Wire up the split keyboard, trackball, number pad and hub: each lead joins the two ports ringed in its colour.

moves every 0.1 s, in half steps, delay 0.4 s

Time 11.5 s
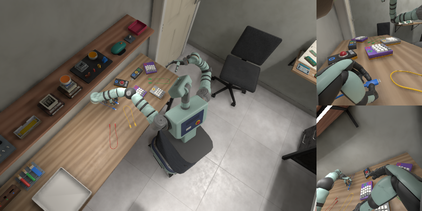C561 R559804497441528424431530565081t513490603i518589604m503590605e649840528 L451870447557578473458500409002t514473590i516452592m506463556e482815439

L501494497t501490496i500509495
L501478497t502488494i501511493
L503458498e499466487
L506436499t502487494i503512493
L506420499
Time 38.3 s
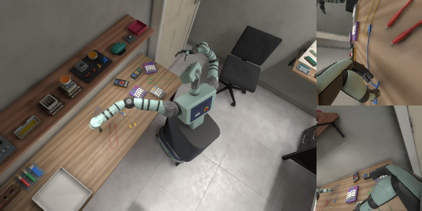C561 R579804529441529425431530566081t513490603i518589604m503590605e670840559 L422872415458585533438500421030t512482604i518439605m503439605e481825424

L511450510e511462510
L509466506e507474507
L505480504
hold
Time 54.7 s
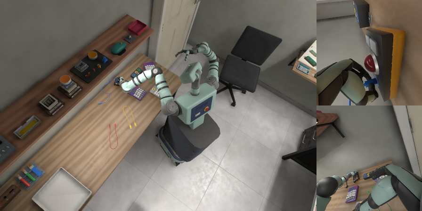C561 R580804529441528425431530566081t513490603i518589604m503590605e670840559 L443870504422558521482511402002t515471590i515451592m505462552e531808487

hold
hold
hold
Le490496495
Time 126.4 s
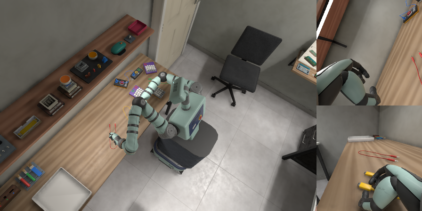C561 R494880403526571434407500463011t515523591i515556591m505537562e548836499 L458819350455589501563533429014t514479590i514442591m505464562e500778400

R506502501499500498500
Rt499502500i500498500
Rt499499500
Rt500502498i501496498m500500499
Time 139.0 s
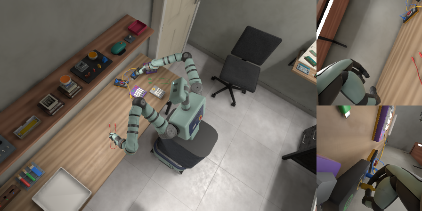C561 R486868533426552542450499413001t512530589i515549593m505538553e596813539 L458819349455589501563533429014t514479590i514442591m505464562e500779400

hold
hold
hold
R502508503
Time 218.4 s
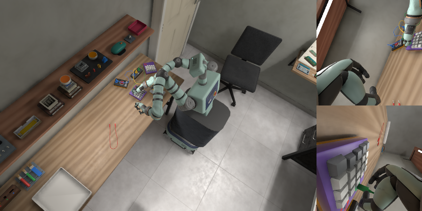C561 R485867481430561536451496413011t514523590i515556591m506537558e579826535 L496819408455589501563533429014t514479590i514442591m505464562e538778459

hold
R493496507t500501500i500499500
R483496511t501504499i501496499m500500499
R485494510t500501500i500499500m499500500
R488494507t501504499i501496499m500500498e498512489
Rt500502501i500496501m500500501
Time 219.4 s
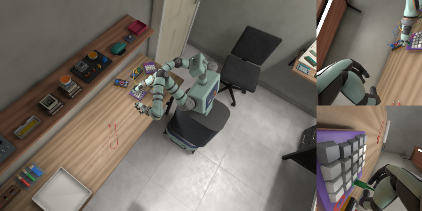C561 R481866482430561536451496413007t515526590i515554591m505536562e579826533 L496819408455589501563533429014t514479590i514442591m505464562e538779459

Rt500503500i501495500
R503502501t500504500i501495499
R504506500t500504500i501495499
R504508500t500504500i500495499
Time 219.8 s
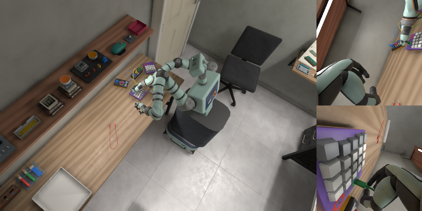C561 R481866482430561536451496413002t515528591i515549592m505536562e579827533 L496819408455589501563533429014t514479590i514442591m505464562e538779459

R503512498t500502500
R502516499t501499499
R501518502i501494498
hold
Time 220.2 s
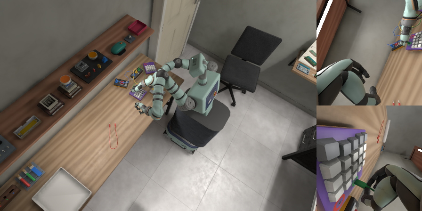C561 R481866482430561536451495413000t514531591i516545592m505536562e579827532 L496819408455589501563533429014t514479590i514442591m505464562e538779459

hold
hold
hold
R502506503t502501500i500497498
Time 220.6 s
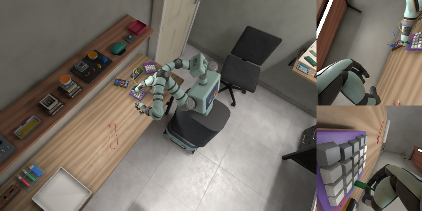C561 R481867481429561536451495413000t513531590i516545592m505536562e579828532 L497819408455589501563533429014t514479590i514442591m505464562e538779459

R502496503t502499500i500501499
R504494502t502495501i499507500
Rt501492502i499511500
R506494501501500502500t501492502i499511500
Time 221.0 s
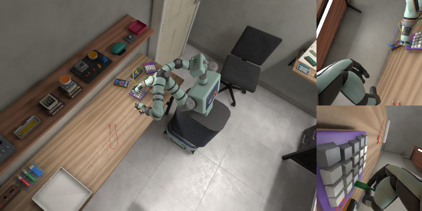C561 R481867481430561536451495413000t512531590i516545592m505536562e579828531 L497819408455589501563533429014t514479590i514442591m505464562e538779459

R506490499t500495500i499506500
R514484496t500499499
R524478490t500498499i500502500
R539468483t500498500i500502500
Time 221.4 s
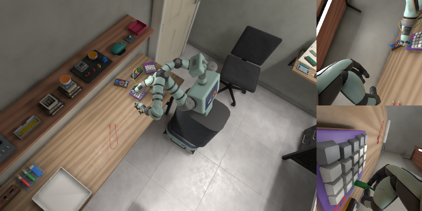C561 R481867482430561536451496413004t514527590i515550592m505536563e579827532 L496819409455589501563532429014t514479590i514442591m505464562e538779459

R551456475
R556446472
R554442473
R540442482
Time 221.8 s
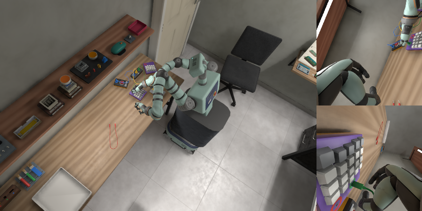C561 R483864480430561537451496413011t514523590i514556592m505536563e579826534 L496819408455589501563533429014t514479590i514442591m505464562e538779459

R524452490e504466500
R510470496
R504488500
hold
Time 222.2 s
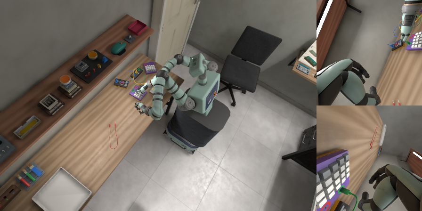C561 R494853475429561537451496413014t514521591i514558592m505536563e580819538 L496819408455589501563533429014t514479590i514442591m505464562e538779459

hold
R512480511 L491508494505496497500
R522462524497502499500 L478520488512490493500
R528458537487510494500 L466528484518484487500
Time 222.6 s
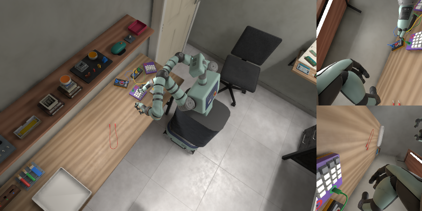C561 R497847473430561537451496413014t514521591i514558592m505536563e581814538 L496819408455589501563533429014t514479590i514442591m505464562e538779459

R530460545478518488500 L458532479521480484500
R533464545474522488500 L458530479523480483500
R534470547472522489500 L460528478524478482500
R535474549471522488500 L463526478525478484500
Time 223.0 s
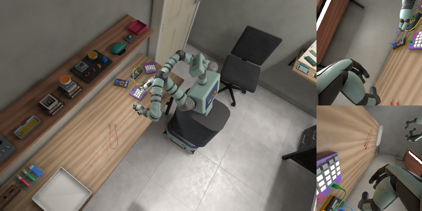C561 R500842477431562536450494414014t514521591i514558592m505536563e582811541 L493823407459591505568534435014t514479590i514442591m505464562e536780457

R536476550471522488500 L464526480524478485500
R536480550472524489500 L464526480523478483500
R536482550472524489500e530488547 L465526482524478482500
R537482552472522489500e532488548 L467528481524478482500
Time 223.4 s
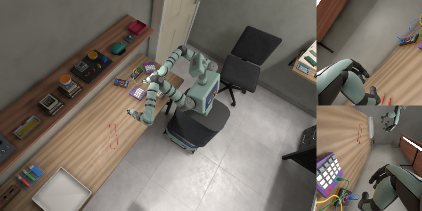C561 R507836487442575532436483425014t514521591i514558592m505536563e585808551 L483830402470594516581534452014t514479590i514442591m505464562e530784451

R538482554472522489500e532496548 L468530480523478483500
R540486555472524489500 L468532482523478483500
R541484557470524490500 L468534482524476485500
R541486557471524492500 L469538481524476485500
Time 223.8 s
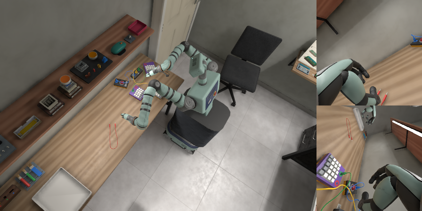C561 R515832498453585524423474442014t514521591i514558592m505536563e591805562 L475837398479593530592529472014t514479590i514442591m505464562e526788444

R543488558473524491500 L471542483524478482500
R544488560473524491500 L471552483524478482500
R544488562472524494500 L471562483523478483500
R545488564472526494500 L473572484521480484500
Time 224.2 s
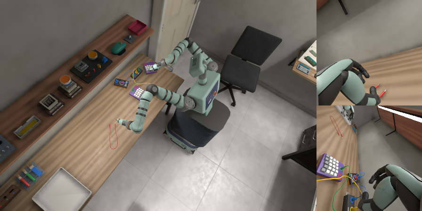C561 R523829509463592511412469463014t514521591i514558592m505536563e600804574 L468845395485589543598520493014t514479590i514442591m505464562e522793437

R548490565472526494500 L479578485518482487500
R549490566472526494500 L486562490510488494500
R551490570475526494500 L495540496
R556490574475526494500 L500516500
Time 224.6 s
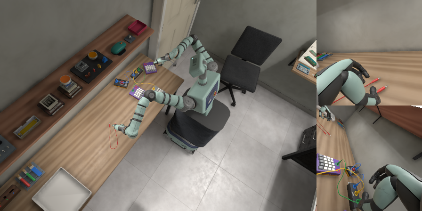C561 R533827522468595498406468486014t514521591i514558592m505536563e611804584 L461858391489581557599506510014t514479590i514442591m505464562e518801429

R557490575473526495500 L503502501
R558490577475528494500
R560490580475528494500 L503496501500500500500
R562490584476528496500
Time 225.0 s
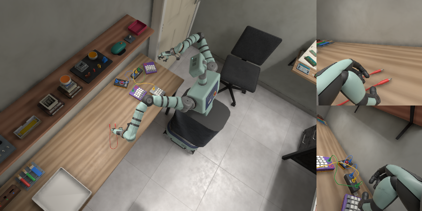C561 R543826537470594485405472511014t514521591i514558592m505536563e627805593 L458871390489578562599500517014t514479590i514442591m505464562e516811424

R564490587478528495500
R566490586480528494500
R566488586482528495500
R567488588482526495500
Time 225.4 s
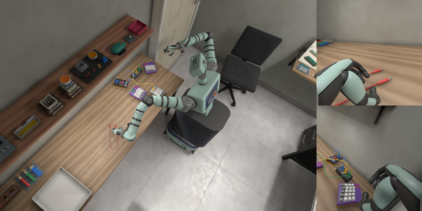C561 R556824554469591472409480536014t514521591i514558592m505536563e648805598 L458871390489578562599500517014t514479590i514442591m505464562e516811424

R567488588485526495500
R564488583488524496500
R559488576490520495500
R545488557492514495500
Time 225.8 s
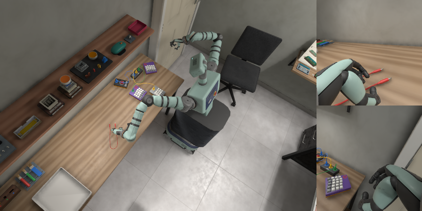C561 R570822573465587466418490557014t514521591i514558592m505536563e671805597 L458871390489578562599500517014t514479590i514442591m505464562e516811424

R527492535496508498500
R512496516
R505496504
hold
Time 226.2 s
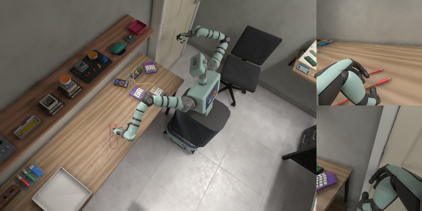C561 R583819590462585463429499570014t514521591i514558592m505536563e687804590 L458871390489578562599500517014t514479590i514442591m505464562e516811424

hold
hold
hold
R502498499 L503496501
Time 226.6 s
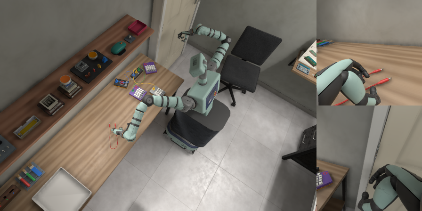C561 R585819594462585463430500572014t514521591i514558592m505536563e690803588 L458871390489578562599500517014t514479590i514442591m505464562e516811424

R501500497
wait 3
L495502510t500498500
L488510522t500497499i500503499
L485516528t500498500i500502500
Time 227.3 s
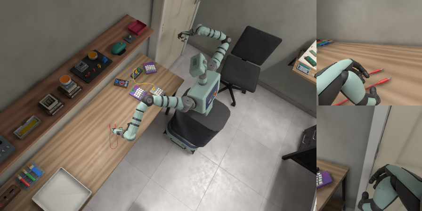C561 R585819593462585463430500572014t514521591i514558592m505536563e690804589 L458871390489578562599500517014t514479590i514442591m505464562e516811425

L484518531
L483522529t501497499i501503499m500500499
L485524526t500501500i500500501m500500501
L493520516t500498499i500503499m500500499
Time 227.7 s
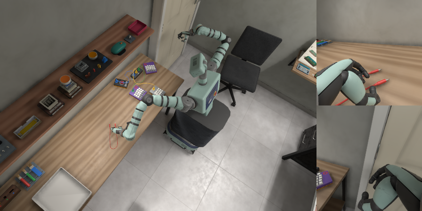C561 R585819593462585463430500572014t514521591i514558592m505536563e690804589 L456873393489578562599500517012t514478590i514443591m505464562e515812426

L498514508t500500501i500500501m500500501
L501508502t500499500i500502499m499500500
L502502499t500500501i500501501m500500501
L502500499t500496501i500504501
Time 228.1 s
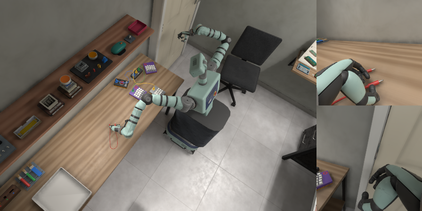C561 R585819593462585463430500572014t514521591i514558592m505536563e690804589 L452878399489578562599500517010t514476590i515445591m505464562e514816430

Li500504501
Li501505500
L500500500502500499500t500497500i501505500
Li501505500
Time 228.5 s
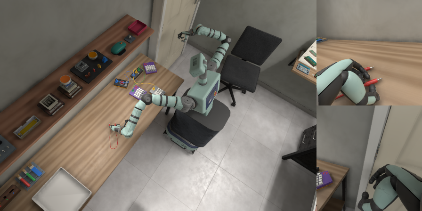C561 R585819593462585463430500572014t514521591i514558592m505536563e690803589 L452880400489578562599500517008t515476590i515446591m505464562e514818431

L500500500503500501500i500505500
Lt499502500i500503500
L502498499t499498498i500503498m500500499
L503494501t500494497i501506497m500500497
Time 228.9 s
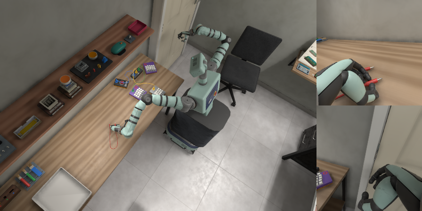C561 R585819594462585463430500572014t514521591i514558592m505536563e690804589 L452880400489577562598500517002t515472591i516452592m506464563e514818431

R502496499 L503486501t500491496i501508495
L502474499t501495498i501505498m500500497
L503466498t500497499i500503499m500500497
L503460498
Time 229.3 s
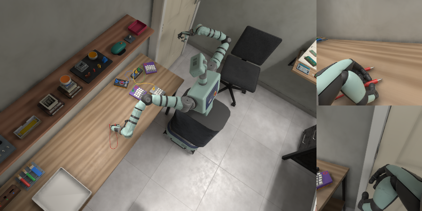C561 R585819594462585463430500572014t514521591i514558592m505536563e690804589 L452880400489577563598500517000t515472590i516454591m506464562e514818430

L502458499m500500497
L502470499i501503498
L503488501
Lm500499498
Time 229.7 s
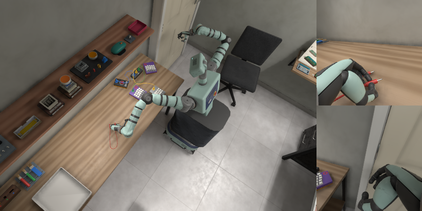C561 R585819593462585463430500572014t514521591i514558592m505536563e690804589 L452875400489577563598500517000t515471590i516455592m506464558e515815431

hold
Lt500496498i500504498
Lt501494497i501505497e493534516
L502496499m500500499e490568530
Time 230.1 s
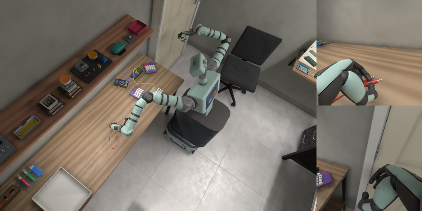C561 R585819594462585463430500572014t514521591i514558592m505536563e690804589 L452870400489577563598500517000t515471590i516455592m506464556e515812432

L500498500t501493497i501507496e492582529
Lt501491496i501508495m500500499e497584521
Lt501490495i501509494e500588514
Lt501489495i502511494e504588507
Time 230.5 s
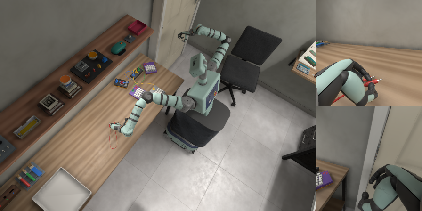C561 R585819593462585463430500572014t514521591i514558592m505536563e690804589 L452870400489577563598500517000t515471590i516455592m506463554e515814433

Lt502487494i502512493e510588496
Lt502486492i500513491e514588489
Le519588481
Lm500500499e522586472
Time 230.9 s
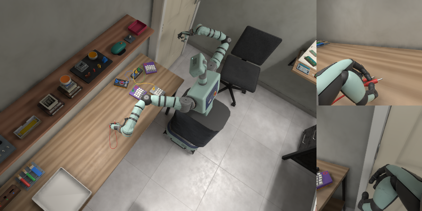C561 R585819593462585463430500572014t514521591i514558592m505536563e690804589 L452870400489577563598500517000t515471590i518455592m506463553e514832437

Le528584461
Le534584448
Le540580435
L502496499e545572422
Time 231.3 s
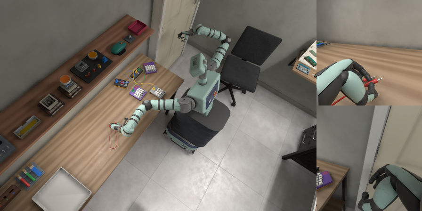C561 R585819593462585463430500572014t514521591i514558592m505536563e690804589 L452870400489577562598500517000t515471590i516455592m506463553e516850435

R499496494 L496496500
hold
L499496498
hold
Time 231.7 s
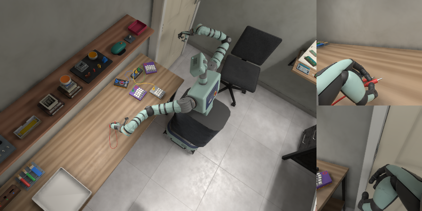C561 R585819594462585463430500572014t514521591i514558592m505536563e690803588 L452870400489577562598500517000t515471590i516455592m506463552e521864428

R502496499
L502496499t502490495i502510494e496490509
L501496497498500501500t501494497i501506496m500499499e482456532
Lm500499500e474424545
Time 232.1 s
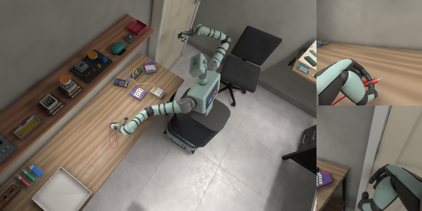C561 R585819593462585463430500572014t514521591i514558592m505536563e690804589 L452870400489577563598500517000t515471590i516455592m506463552e521863428

Lt501492496i502507495e474412542
Lt501491495i502509494e479410530
Lt502489494i502510493e486412518
Lt502488493i501512492e491410508
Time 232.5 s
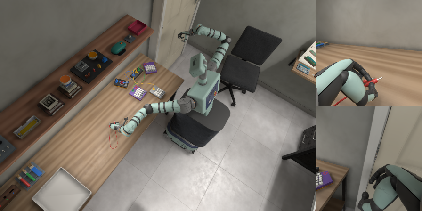C561 R584819593462585463430500572014t514521591i514558592m505536563e690803589 L451870400488577563598501518000t515471590i516455592m506462552e519859431

L504496500499500498500t502487493e496410500
Li503513491e500410488
L502496499e505412478
Le510418470
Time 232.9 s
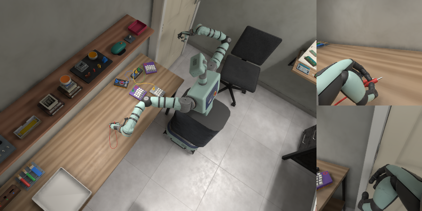C561 R584819593462585463430500572014t514521591i514558592m505536563e690803589 L451869400488577563598501517000t515470590i516455592m506462552e514839437

Le513424461
Le516434457
hold
hold
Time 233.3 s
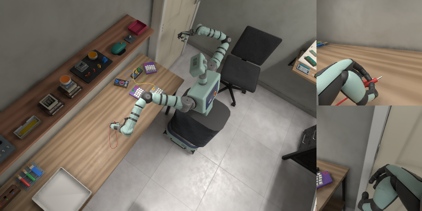C561 R585819593462585463430500572014t514521591i514558592m505536563e690803589 L451869400488576563598501518000t515470590i516455592m506462552e514818435

Lt501489495i502510494
L503498501t500493497i501506496
Lt500494497
hold
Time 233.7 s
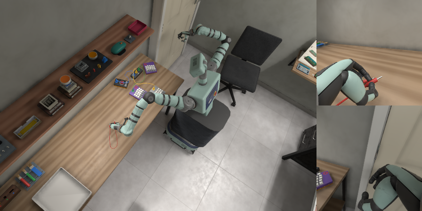C561 R585819593462585463430500572014t514521591i514558592m505536563e690804589 L452869400488577563598501517000t515470590i516455592m506462552e517805427

hold
hold
hold
hold
